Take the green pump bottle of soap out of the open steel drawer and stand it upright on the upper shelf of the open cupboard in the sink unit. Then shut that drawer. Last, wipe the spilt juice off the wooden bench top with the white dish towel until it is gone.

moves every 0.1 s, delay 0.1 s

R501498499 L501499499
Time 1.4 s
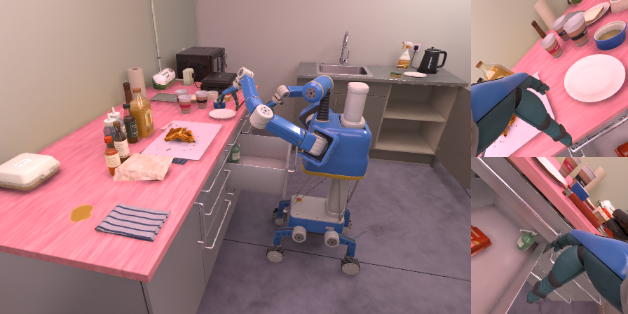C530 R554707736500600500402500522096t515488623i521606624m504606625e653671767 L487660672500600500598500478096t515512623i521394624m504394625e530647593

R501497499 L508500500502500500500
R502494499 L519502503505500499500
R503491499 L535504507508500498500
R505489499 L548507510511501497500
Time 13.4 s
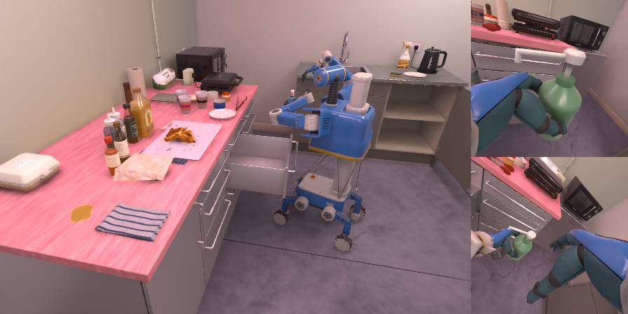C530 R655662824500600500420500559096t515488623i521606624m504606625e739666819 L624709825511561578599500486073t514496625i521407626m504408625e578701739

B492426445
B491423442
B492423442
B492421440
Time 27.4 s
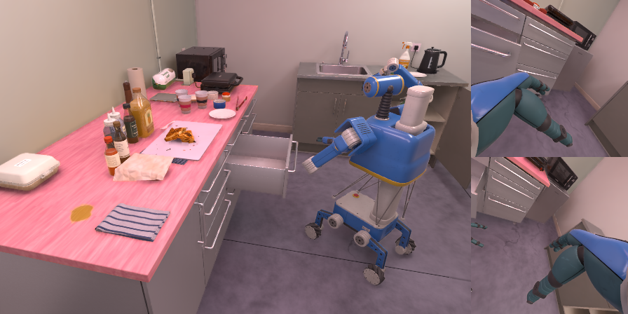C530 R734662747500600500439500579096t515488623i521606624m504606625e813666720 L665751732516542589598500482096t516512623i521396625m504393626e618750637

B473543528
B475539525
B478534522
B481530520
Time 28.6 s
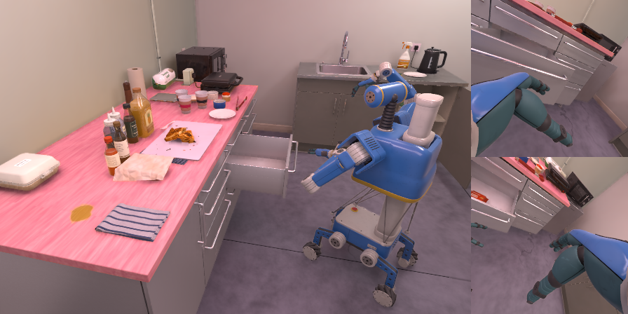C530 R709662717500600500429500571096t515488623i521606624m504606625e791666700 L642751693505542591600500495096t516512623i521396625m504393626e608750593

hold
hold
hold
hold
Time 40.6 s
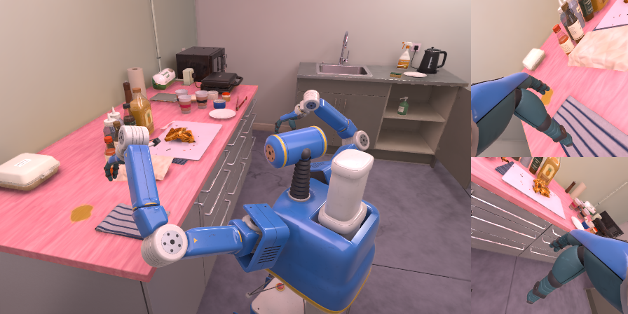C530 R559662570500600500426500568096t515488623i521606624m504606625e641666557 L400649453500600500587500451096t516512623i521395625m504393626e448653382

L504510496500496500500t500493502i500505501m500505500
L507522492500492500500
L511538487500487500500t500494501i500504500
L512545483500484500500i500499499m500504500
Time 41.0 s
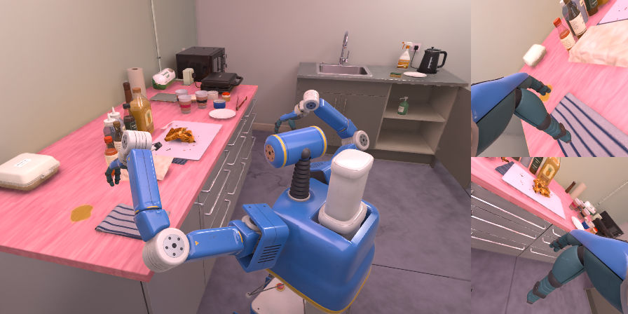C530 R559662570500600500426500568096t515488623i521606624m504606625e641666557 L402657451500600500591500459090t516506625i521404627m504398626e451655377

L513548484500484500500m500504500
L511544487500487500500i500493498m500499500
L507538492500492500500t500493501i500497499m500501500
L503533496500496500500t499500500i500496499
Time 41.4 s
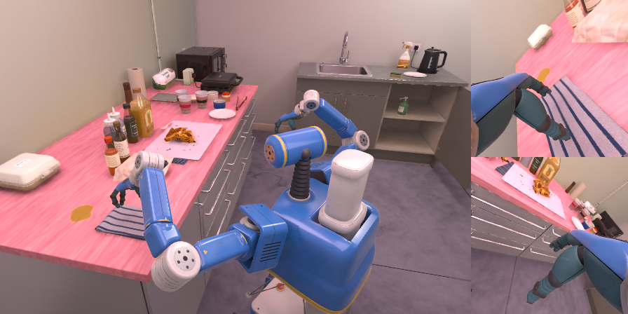C530 R559662570500600500426500568096t515488623i521606624m504606625e641666557 L405675446500600500597500476088t516504625i521403627m504399626e459657367

L501524499i500498499
L501517499i500497498
L501512499
L501511499
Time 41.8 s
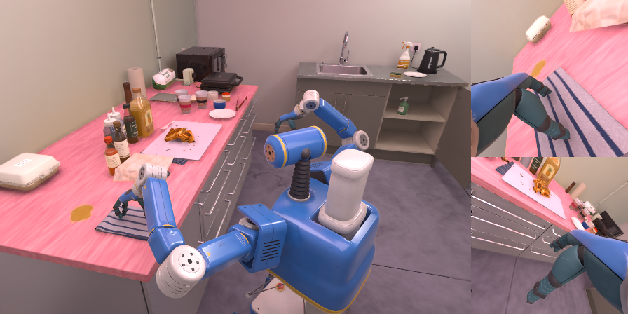C530 R559662570500600500426500568096t515488623i521606624m504606625e641666557 L406683445500600500597500477087t515505625i521405627m504401626e461658365

Li500496498
L501502500t500496501i500494499m500501500
Lt500489502i500498500m500503500
Lt501483502i500503501m500505500
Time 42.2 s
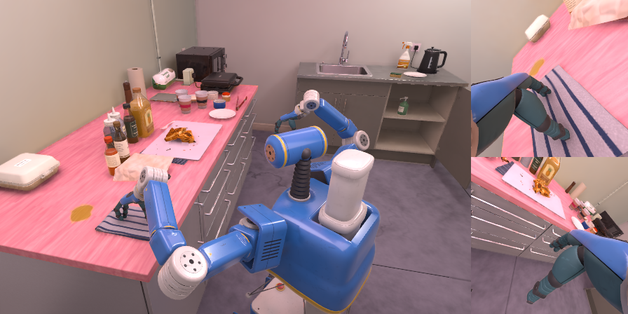C530 R559662570500600500426500568096t515488623i521606624m504606625e641666557 L406684445499600500597501477086t515503625i520403627m504401626e462658365

Lt501484501i500506501m500506500
hold
Lm500503500
Lt500498499i500501500
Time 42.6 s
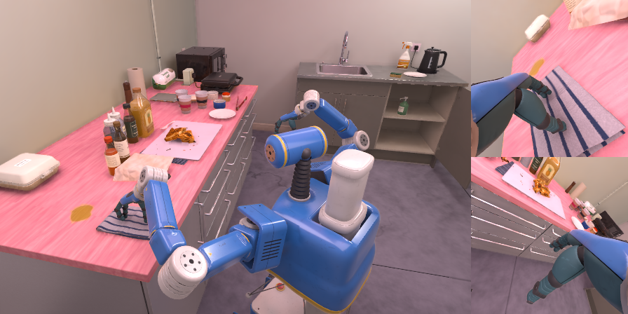C530 R559662570500600500426500568096t515488623i521606624m504606625e641666557 L406684445500600500597500477068t515490626i520407627m504407625e462658365

Lt500502499i500499499
Lt500503499
hold
Li501500499m500502500
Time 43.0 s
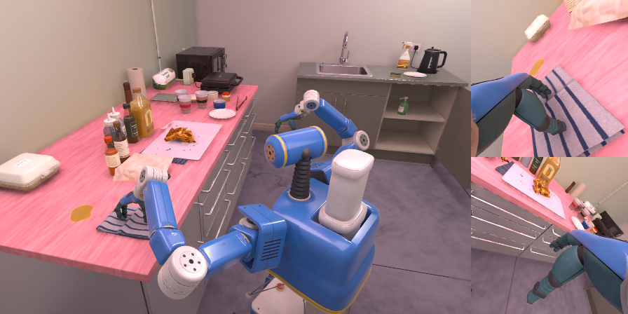C530 R559662570500600500426500568096t515488623i521606624m504606625e641666557 L406684445500600500597501477070t515492625i520406627m504407625e462658365

L500502499t500502500
L499503500
L490504501
L479504504
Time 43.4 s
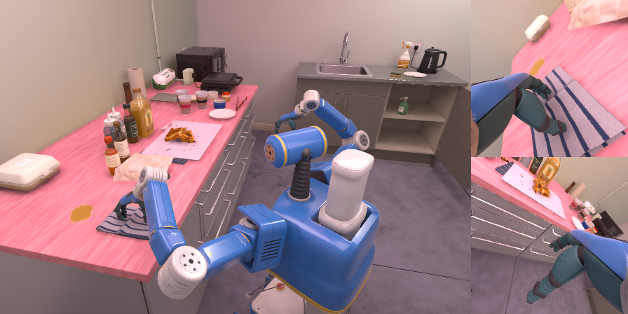C530 R559662570500600500426500568096t515488623i521606624m504606625e641666557 L405684445499600500597501477071t515493625i521406626m504409625e462658365

L465504507i500499500
L456505510t500499500
L451505511
L450505510
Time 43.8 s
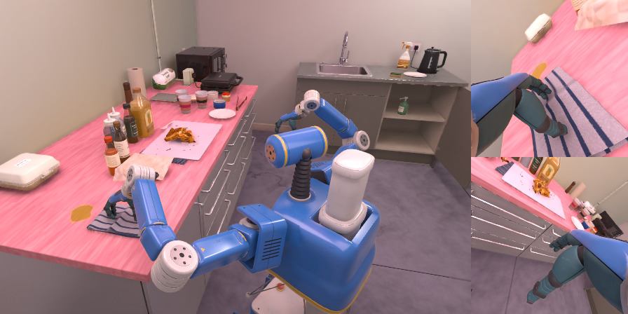C530 R559662570500600500426500568096t515488623i521606624m504606625e641666557 L393684449500600500597500477074t515497625i521406626m504411625e456658370

L449505510
L449506510
L449506511
L449506511
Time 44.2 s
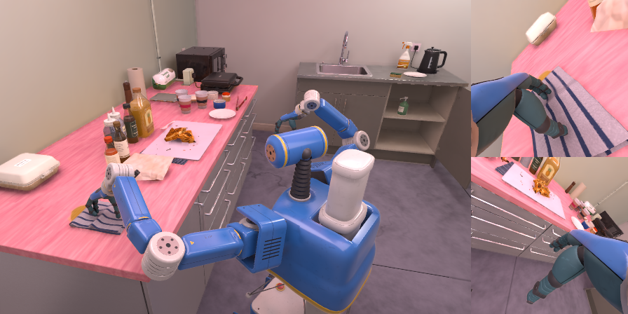C530 R559662570500600500426500568096t515488623i521606624m504606625e641666557 L373684453500600500597500477074t514498625i521406626m504411625e444661383

L449506511
L449506510
L448506510
L448507510
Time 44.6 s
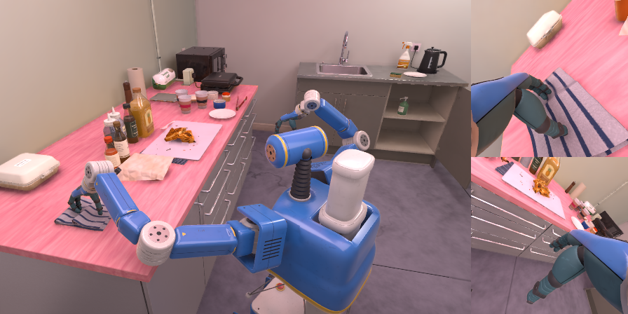C530 R559662570500600500426500568096t515488623i521606624m504606625e641666557 L354684458500600501597500477073t514498625i521406626m505413625e436664398

L450507510
L458507508
L487507498
L518507487
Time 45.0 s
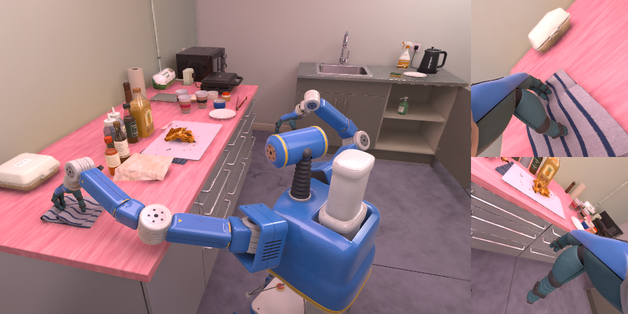C530 R559662571500600500426500568096t515488623i521606624m504606625e641666557 L341684461499600500597501477073t514498625i521407626m505412625e432664415

L542507476
L552507471
L553507472
L545507477
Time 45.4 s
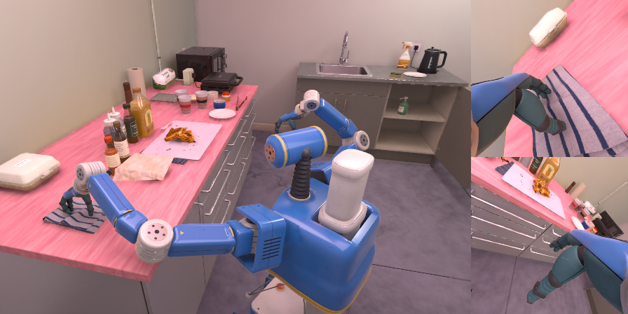C530 R559662570500600500426500568096t515488623i521606624m504606625e641666557 L357684453499600500597501477069t515490625i521405626m505408625e438664392

L514506487t500504500i500501500m499502500
L480506498
L452506506
L442506509
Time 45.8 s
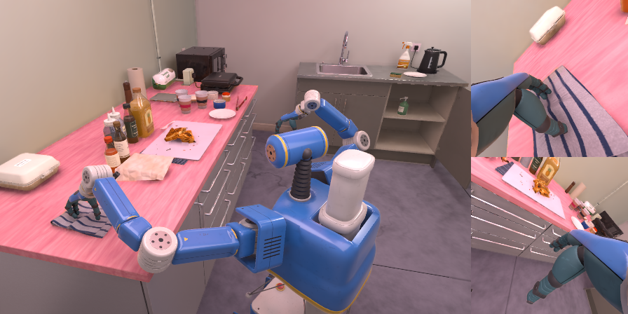C530 R560662570500600500426500568096t515488623i521606624m504606625e641666557 L355684451500600500597500477072t515497625i521407626m504412625e437665393

L442506509
L451507508
L484507505
L520506503
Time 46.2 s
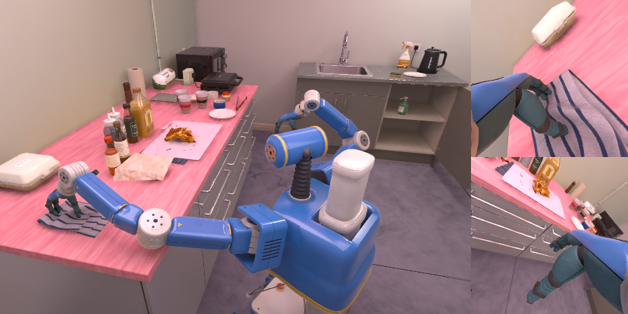C530 R559662571500600500426500567096t515488623i521606624m504606625e641666557 L339684454500600500597500477072t514497625i521408626m504413625e432665413

L547507500
L559507501m501501500
L561507501t503505500i500501500m501503500
L552506504t503506500i500502500m501504500
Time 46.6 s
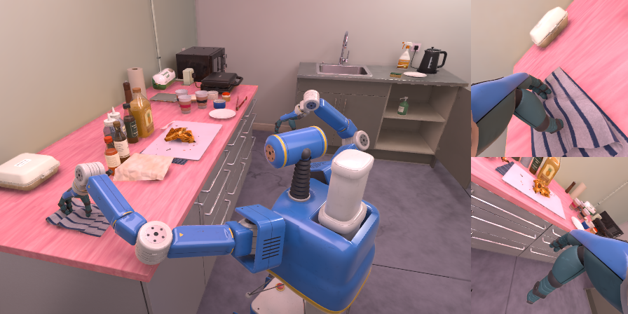C530 R559662570500600500426500568096t515488623i521606624m504606625e641666557 L358684454499600500597501477062t513485624i521406626m504409625e437665393

L520506510i500503500m500504500
L484506517t502507500i500503500m500504500
L457505525t503505500
L446506528
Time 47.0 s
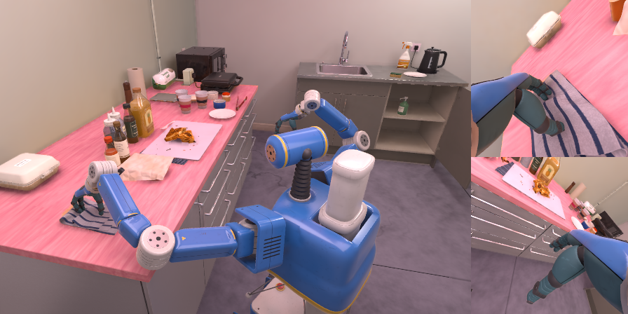C530 R559662570500600500426500568096t515488623i521606624m504606625e641666557 L357684459499600500597501477064t513493624i521412626m504415625e435666398

L446506528
L456507522i500498500m500499501
L487507511
L519507499t501497501i501497500m500499501
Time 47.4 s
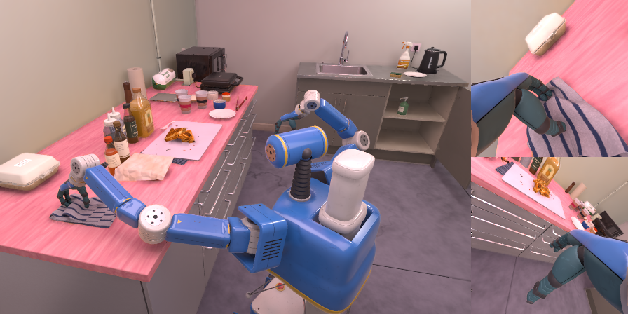C530 R559662571500600500426500567096t515488623i521606624m504606625e641666557 L343684467499600500597501477062t514492624i520414626m504417625e431666419

L545507489
L557507485i501501500
L559507485t501506501m500504500
L550507487i500502500m500505500
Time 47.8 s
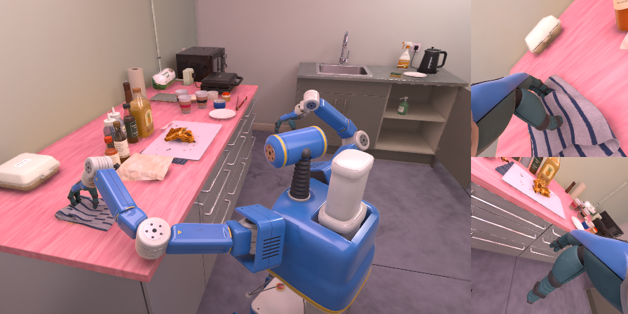C530 R559662570500600500426500568096t515488623i521606624m504606625e641666557 L357684464498600500597502477053t515480624i521411626m504413626e433667403

L516506492t500507501i500502500
L479506496i500502500
L451506499t499506500i500502500m500504500
L439506499m500501500
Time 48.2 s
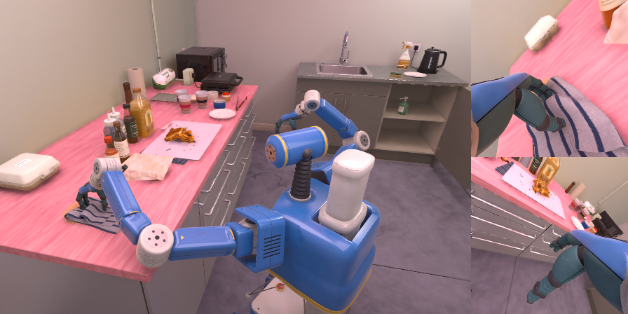C530 R560662571500600500426500568096t515488623i521606624m504606625e641666557 L359684462500600500597500477058t516490625i521414626m504419625e434668399

L437506498
L447507498
L481507494
L516506490
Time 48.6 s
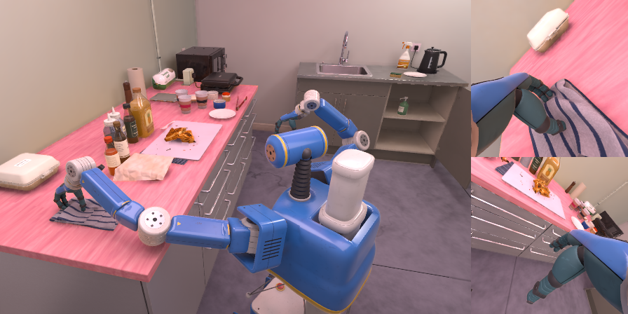C530 R559662571500600500426500568096t515488623i521606624m504606625e641666557 L341684462500600500597500477057t515491624i521416626m504421625e431667417

L542506485
L553507483
L559507484m500503500
L560506485
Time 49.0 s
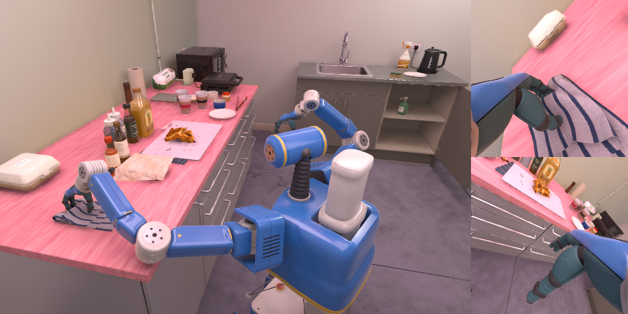C530 R559662570500600500426500568096t515488623i521606624m504606625e641666557 L358684457498600501597502477049t515479623i521414626m504416625e436668395

L560506486i500501500
L560506486t500507501i500502500
L560506486
L560506486
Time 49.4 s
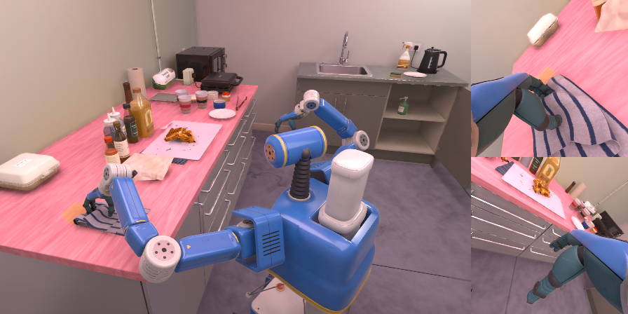C530 R559662570500600500426500568096t515488623i521606624m504606625e641666557 L379684452498600501597502477048t515478623i521414626m504416625e446664378

L559506486m500504500
L556506487t500507501
L547506489
L536506491
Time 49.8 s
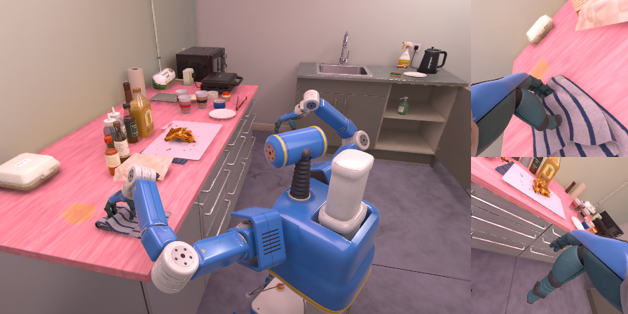C530 R559662570500600500426500568096t515488623i521606624m504606625e641666557 L399684447498600500597502477048t515478623i521415626m504416625e459657367

L521506495
L510506497
Lt500506501
hold
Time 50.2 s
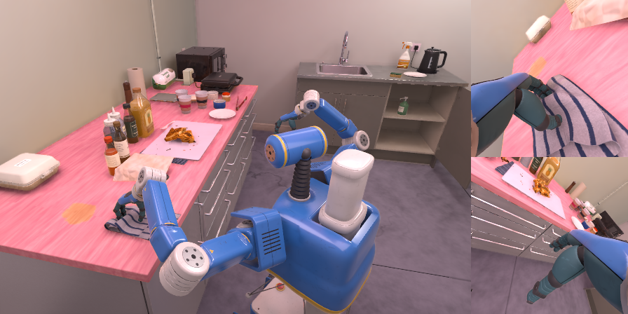C530 R559662571500600500426500568096t515488623i521606624m504606625e641666557 L404684446498600501597502477048t515478623i521414626m504416625e463655365

hold
L501492499t500509501i500499500m500502500
L503483499t500519502i500492501m500492501
L505467498t500528501i500484500m500481501
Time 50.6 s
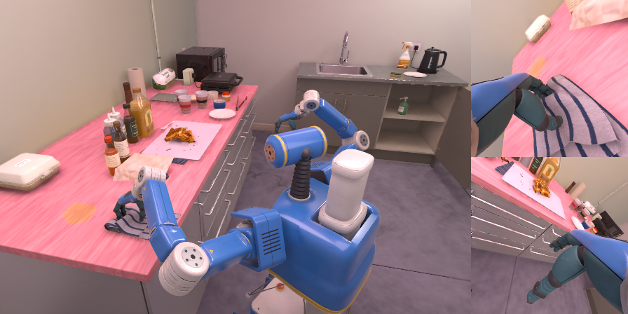C530 R559662570500600500426500568096t515488623i521606624m504606625e641666557 L404682446500600500597500477058t515487625i521412626m504416626e462656366

L509456497t500525498i500483498m500478499
L515450496i500489498
L520453496m500493499
L520463495i500496499
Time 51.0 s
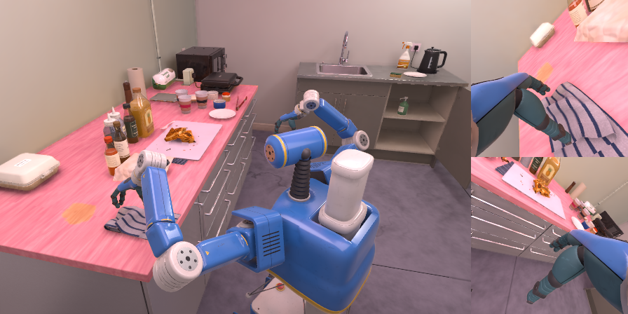C530 R559662570500600500426500568096t515488623i521606624m504606625e641666557 L409666445500600500597500477096t515511623i521397625m504395625e458657369

L516473496
L510485497
hold
hold
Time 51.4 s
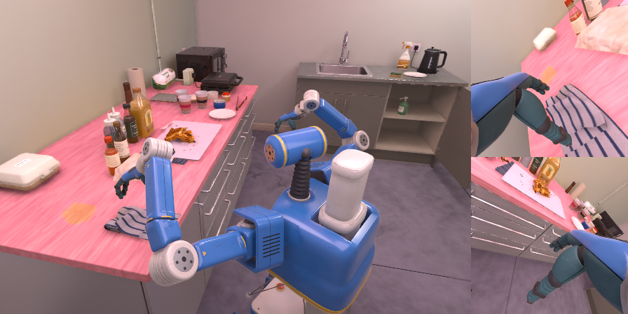C530 R559662570500600500426500568096t515488623i521606624m504606625e641666557 L413659444500600500597500477096t515512623i521394624m504393625e455657371

hold
hold
hold
hold
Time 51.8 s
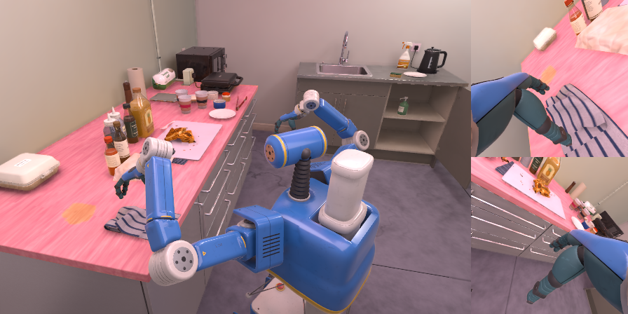C530 R559662570500600500426500568096t515488623i521606624m504606625e641666557 L413659444500600500597500477096t515512623i521394624m504393625e455657371

hold
hold
hold
hold
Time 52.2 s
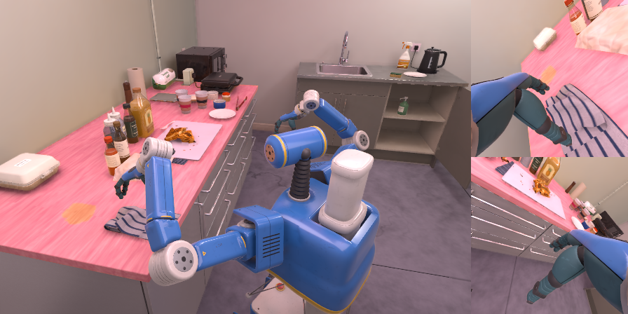C530 R559662570500600500426500568096t515488623i521606624m504606625e641666557 L413659444500600500597500477096t515512623i521394624m504393625e455657371

hold
hold
hold
hold
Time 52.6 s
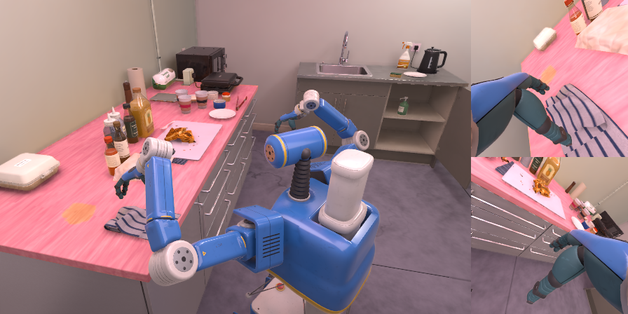C530 R559662570500600500426500568096t515488623i521606624m504606625e641666557 L413659444500600500597500477096t515512623i521394624m504393625e455657371

hold
hold
hold
hold
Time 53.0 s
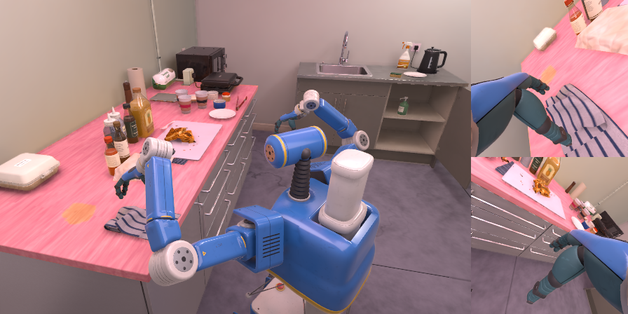C530 R559662570500600500426500568096t515488623i521606624m504606625e641666557 L413659444500600500597500477096t515512623i521394624m504393625e455657371

hold
hold
hold
hold
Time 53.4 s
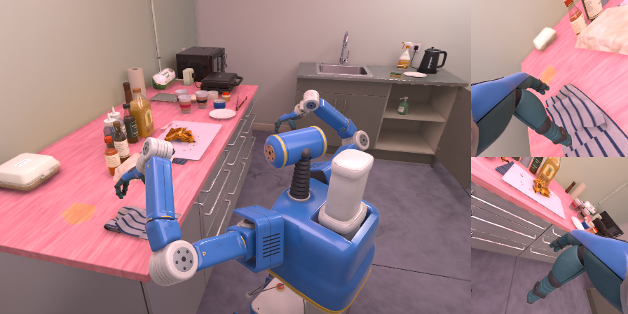C530 R559662570500600500426500568096t515488623i521606624m504606625e641666557 L413659444500600500597500477096t515512623i521394624m504393625e455657371

hold
hold
hold
hold
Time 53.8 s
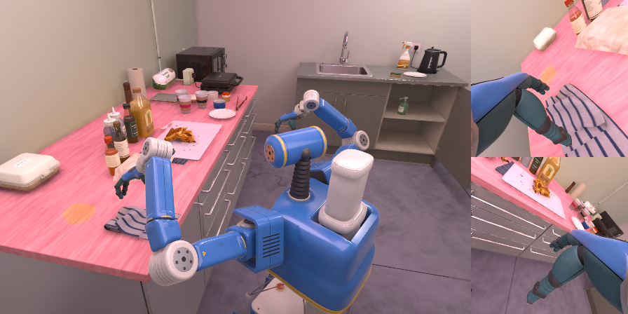C530 R559662570500600500426500568096t515488623i521606624m504606625e641666557 L413659444500600500597500477096t515512623i521394624m504393625e455657371

hold
hold
hold
hold
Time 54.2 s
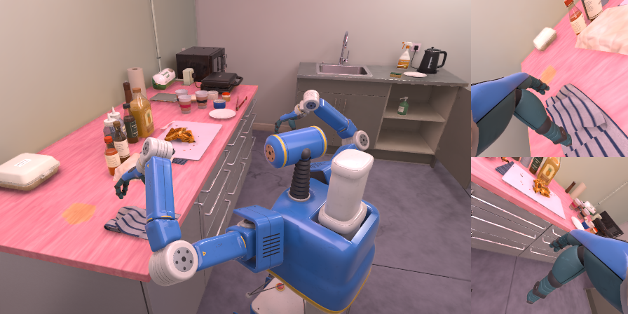C530 R559662570500600500426500568096t515488623i521606624m504606625e641666557 L413659444500600500597500477096t515512623i521394624m504393625e455657371

hold
hold
hold
hold
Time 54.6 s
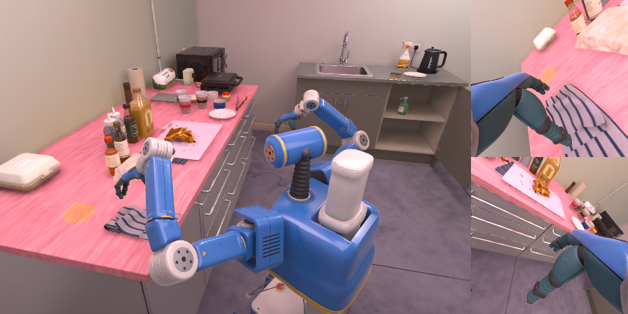C530 R559662570500600500426500568096t515488623i521606624m504606625e641666557 L413659444500600500597500477096t515512623i521394624m504393625e455657371

hold
hold
hold
hold
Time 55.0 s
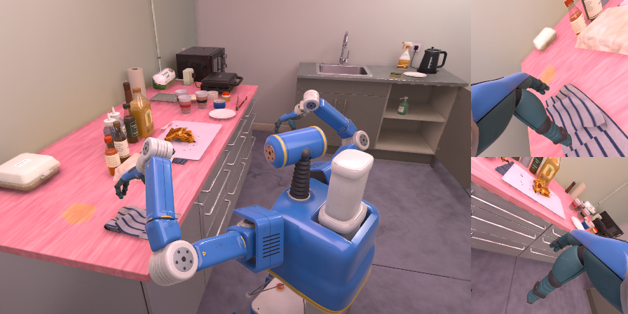C530 R559662570500600500426500568096t515488623i521606624m504606625e641666557 L413659444500600500597500477096t515512623i521394624m504393625e455657371

hold
hold
hold
hold
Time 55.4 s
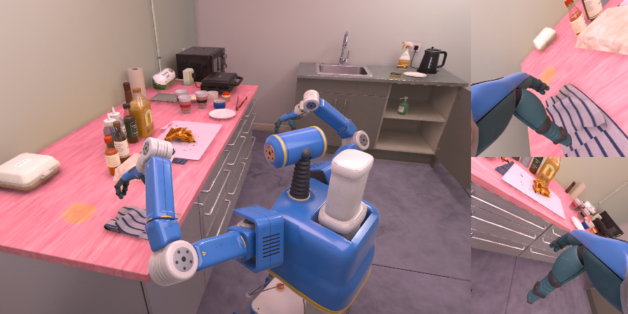C530 R559662570500600500426500568096t515488623i521606624m504606625e641666557 L413659444500600500597500477096t515512623i521394624m504393625e455657371

done
